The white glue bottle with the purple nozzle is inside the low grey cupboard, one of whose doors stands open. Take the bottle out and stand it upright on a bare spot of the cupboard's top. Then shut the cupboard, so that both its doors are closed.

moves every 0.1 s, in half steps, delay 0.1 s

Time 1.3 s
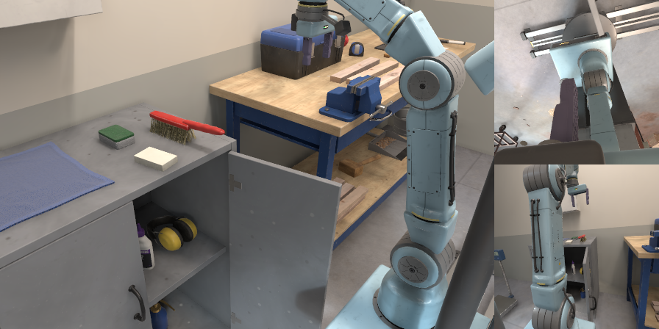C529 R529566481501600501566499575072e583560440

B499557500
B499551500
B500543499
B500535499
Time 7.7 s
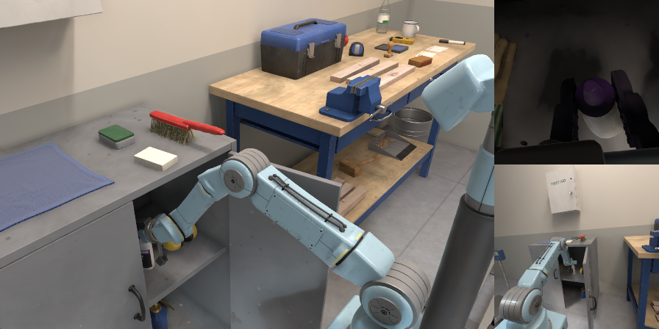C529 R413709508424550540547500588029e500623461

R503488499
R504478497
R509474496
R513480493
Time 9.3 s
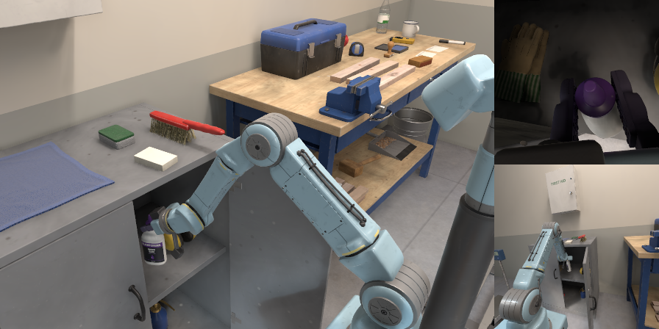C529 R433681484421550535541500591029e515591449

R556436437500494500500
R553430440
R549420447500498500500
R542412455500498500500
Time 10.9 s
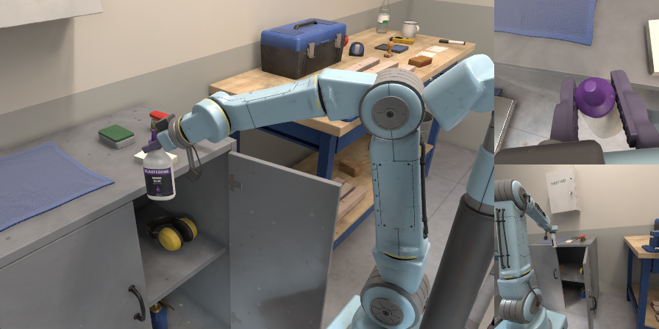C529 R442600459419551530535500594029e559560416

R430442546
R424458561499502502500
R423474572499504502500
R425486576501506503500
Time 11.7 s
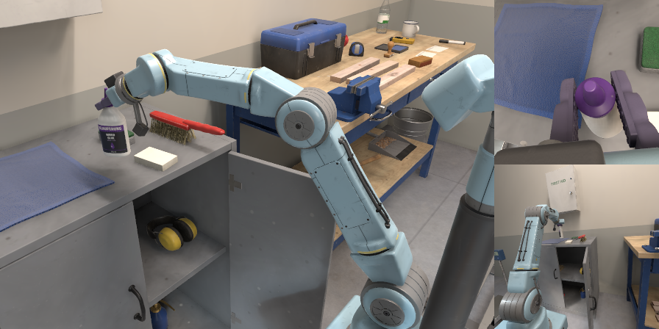C529 R410593488421551535540500592029e523579437

R452534551499504502500
R469536536
R483534516
R494532508
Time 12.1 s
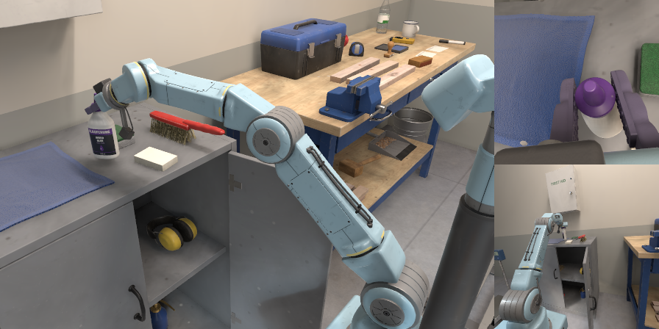C529 R402601497421551536542500591029e514589443

R499526502
R502520501
hold
R501506498
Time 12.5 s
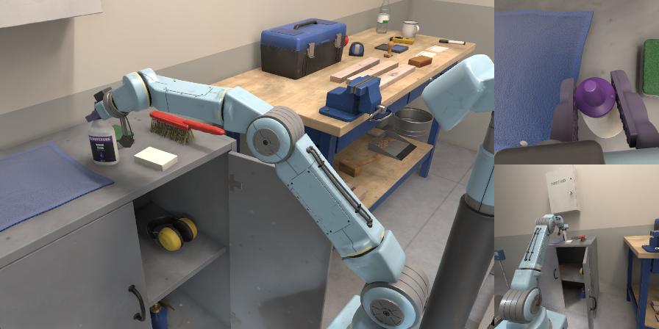C529 R402604497421550536542500591029e515588443

hold
R500506500
R500506500498500499519
R500504500
R500502500
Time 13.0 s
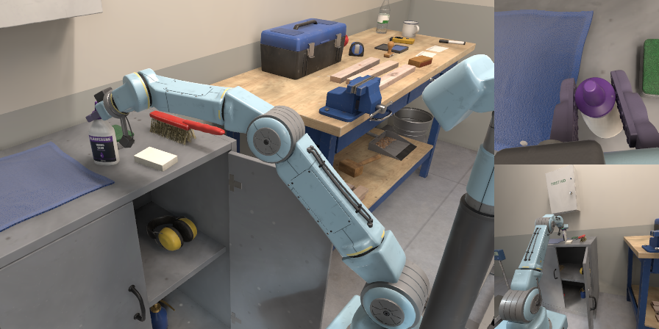C529 R402605497421550536542500591032e515588443

R500496500
hold
hold
hold
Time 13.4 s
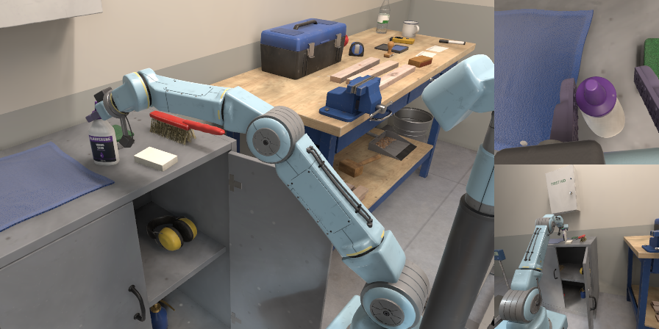C529 R402605497421550536542501591048e515588443

hold
R514496487
R531490471501502498500
R561484462498504495500
R585492464496506491500
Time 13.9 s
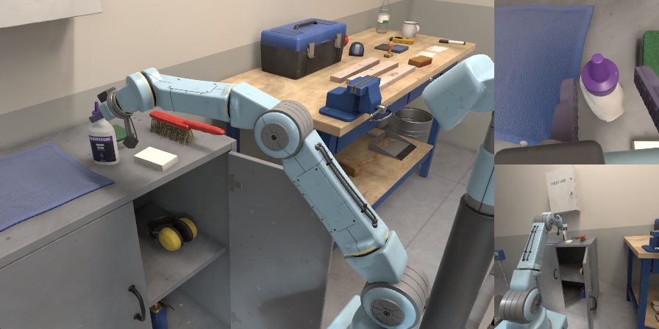C529 R409603492423552537543500590048e522581438

R604494479492510485500
R608500492489514478500
R610508507487516477500
R610512516485518476500
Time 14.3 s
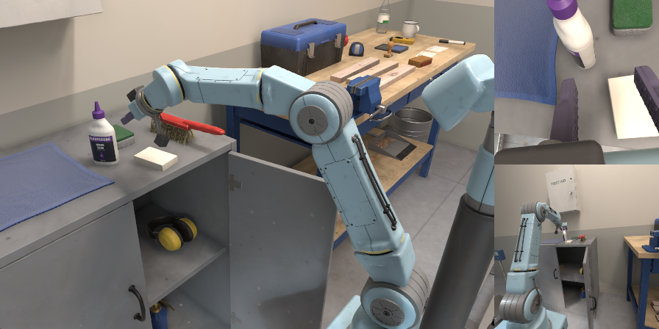C529 R433603489434564539552500586048e538569430

R609516522484518475500
R608518524484518475500
R607522528485518478500
R607526530485520481500
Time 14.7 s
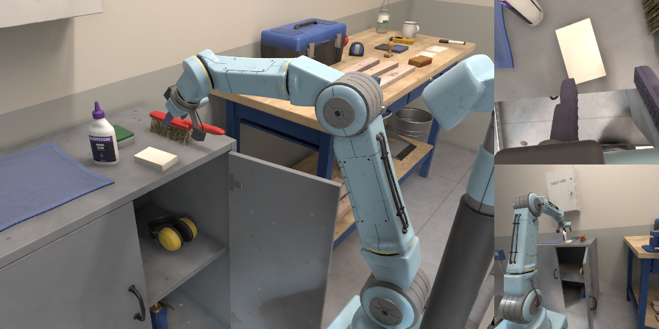C529 R457607494452578539563501577048e548565427

R605526529484518483500
R605528529486518484500
R602530530487518486500
R602530530487516486500
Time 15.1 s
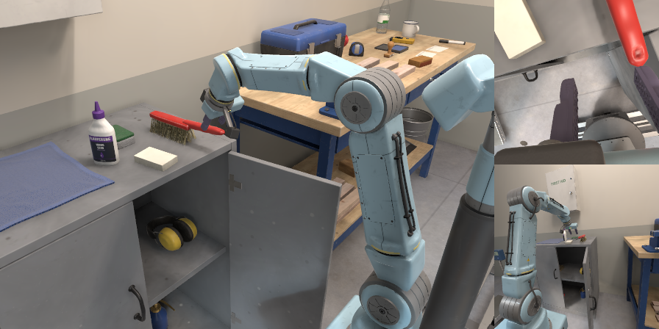C529 R480613500467587536574501567048e556562426

R602532530486516488500
R601536527488516489500
R599540526488516489500
R598542525485514490500
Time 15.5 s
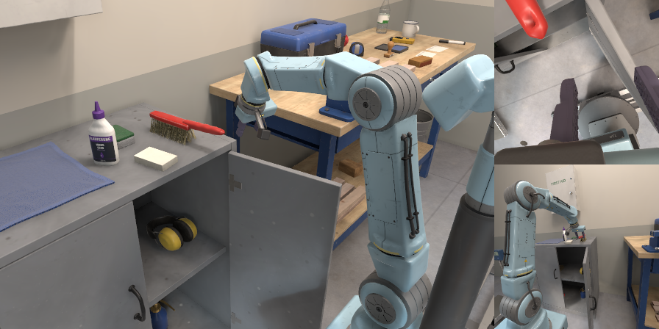C529 R502621506478593530581500558048e561561426

R599546523485514490500
R596548520487514491500
R594552516485512490500
R591558512483510489500
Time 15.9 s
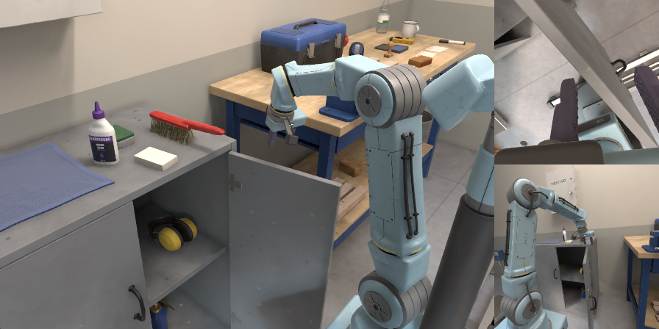C529 R526633511489597520587500549048e563562428

R586566505481510490500
R582570499479508489500
R569570494479506489500
R553566490482504491500
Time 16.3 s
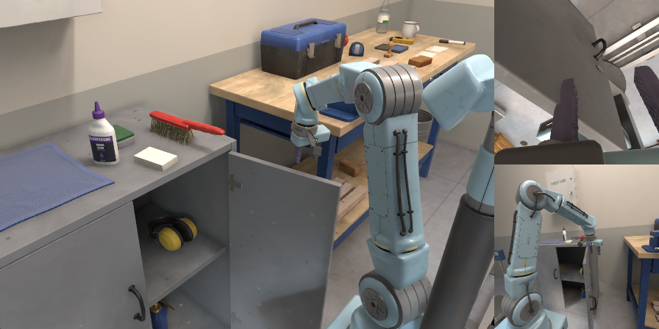C529 R542647511496600506590501544048e563563435

R533550488486500492500
R521532491489500494500
R509514496
hold
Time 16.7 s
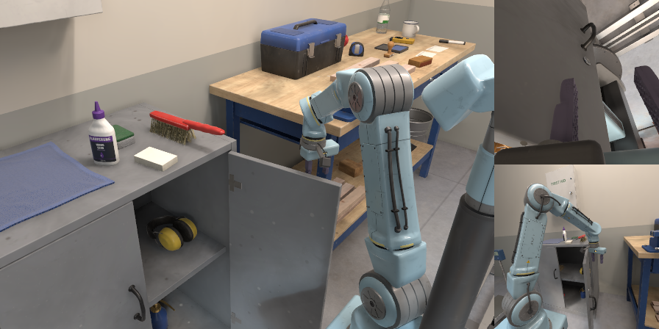C529 R547655509500600499590501543048e562565439

hold
hold
R491500484501498498500
R483500464
R475500448498492499500
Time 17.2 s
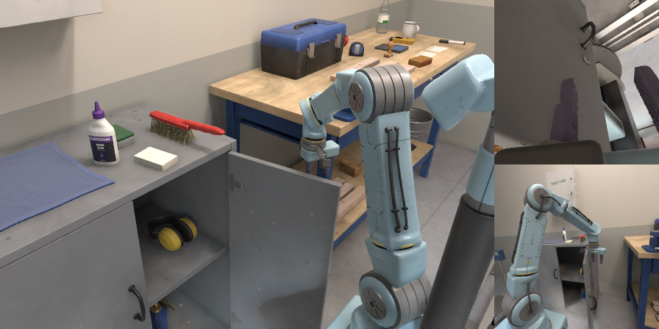C529 R546655506501600499590500544048e562564436

R471500439496486498500
R463500430496480498500
R455500424498476499500
R445502421500476500500
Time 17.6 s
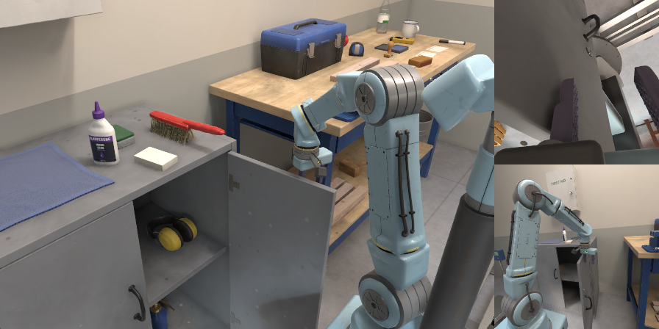C529 R538655492502600497584500554048e564561428

R436500420502476501500
R430500424504476502500
R424500430504478505500
R416502437507482508500
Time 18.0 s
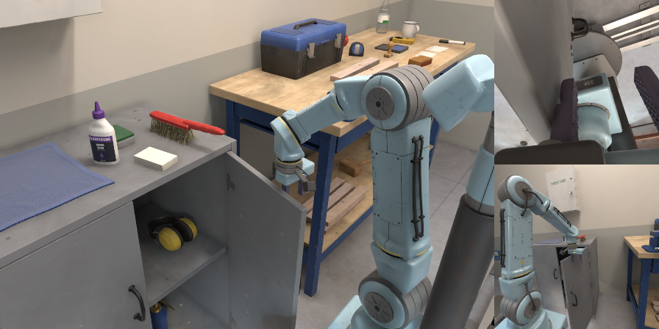C529 R524655475501600500572499569048e565560420

R408500446510484512500
R401500456511486513500
R398500466512488516500
R397502477513490518500
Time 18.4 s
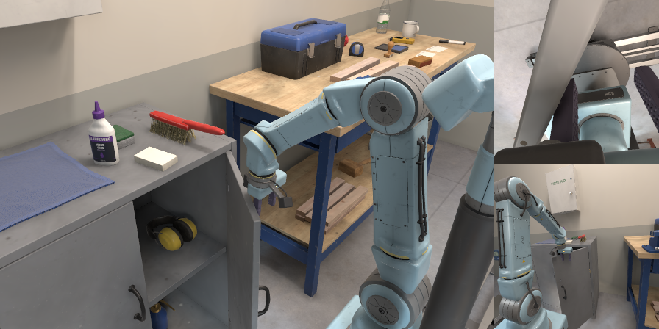C529 R503655464493599507564499577048e561560419

R395502485515492519500
R393500497517494523500
R396500508518496526500
R401500515518498526500
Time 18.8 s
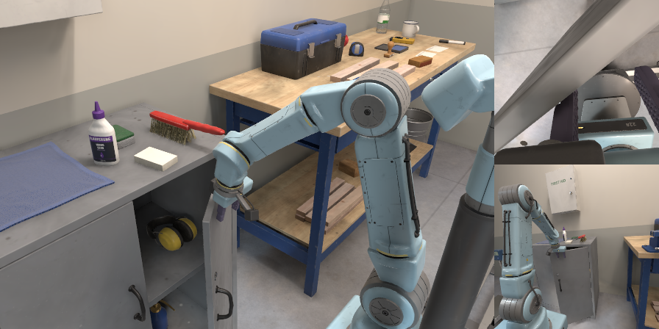C529 R477655462474595520559499581048e551563421

R411502523517500523500
R424500527517502523500
R437500530515502522500
R445500530515504519500
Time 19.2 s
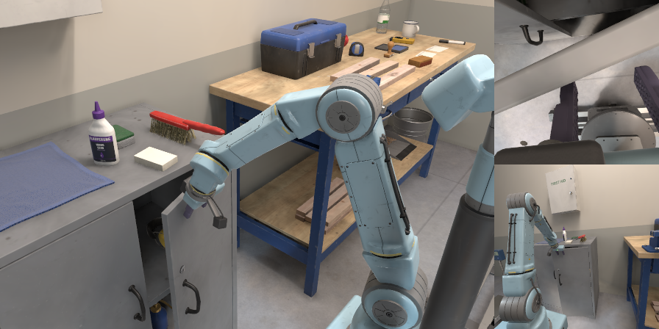C529 R461655466461587529559499581048e542566422

R452502531515504519500
R459500526514502516500
R465498527510502515500
R469500524510504512500
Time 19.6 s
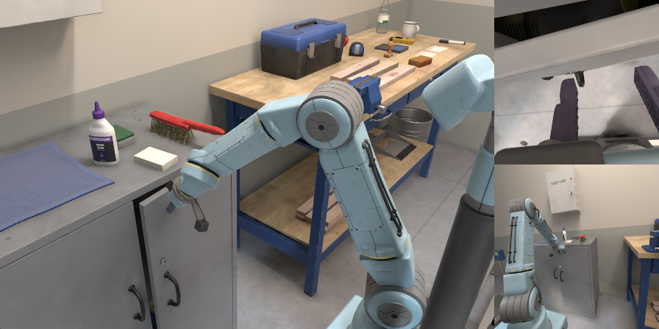C529 R451655472451578538560499580048e534569420

R474500523510504512500
R478500515508502511500
R485500515505502507500
R492500507
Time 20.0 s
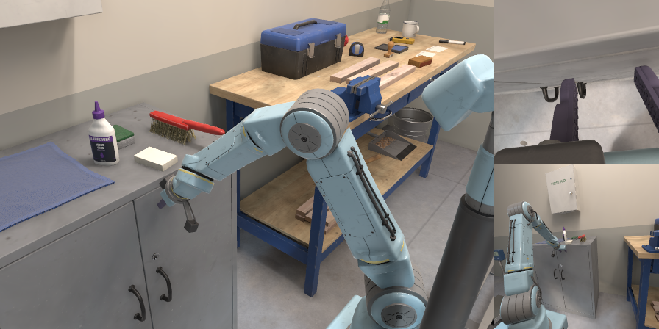C529 R446656476445571544563500578048e528571416

hold
hold
R507490495499500497524
R521478482497504494500
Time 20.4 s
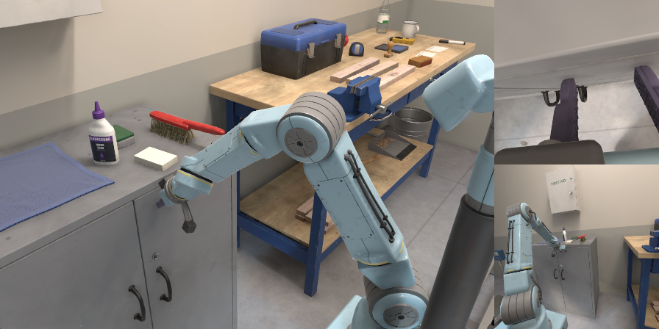C529 R446655475447572545564500577048e529571415

R545464463490510488500
R559456452486514484500
R560454451485514485500
R550462457487512486500
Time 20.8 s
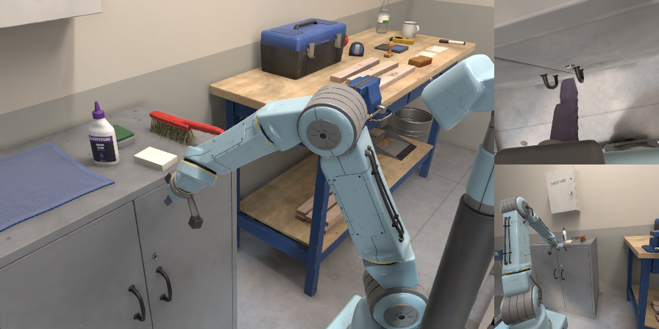C529 R456647468457579543570500571072e542565412

R538472468490510490500
R525480479493506492500
R512492490496504495500
R504498497
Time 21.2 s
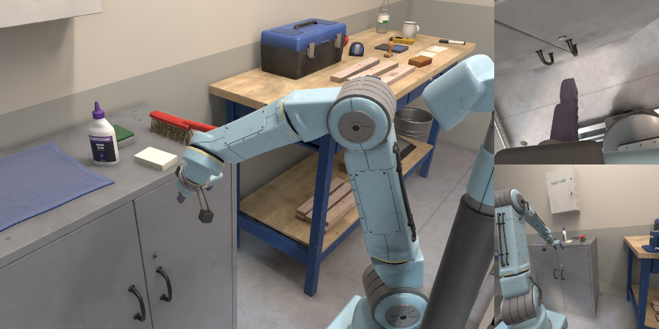C529 R463641462465584541575499566072e548563411

hold
hold
hold
hold
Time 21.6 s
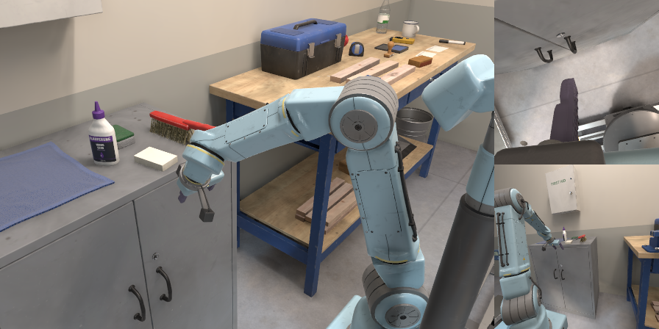C529 R463641462465585540575499566072e548563411

hold
hold
hold
hold
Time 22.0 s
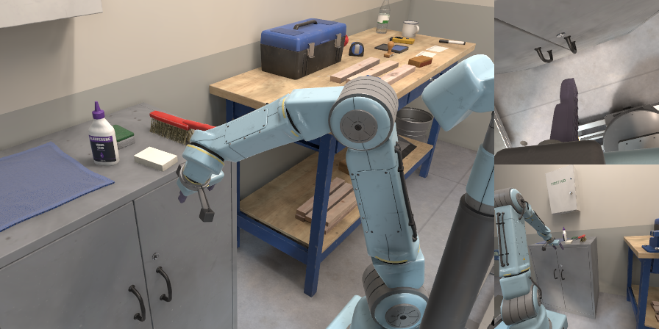C529 R463641462465585540575499566072e548563411

done
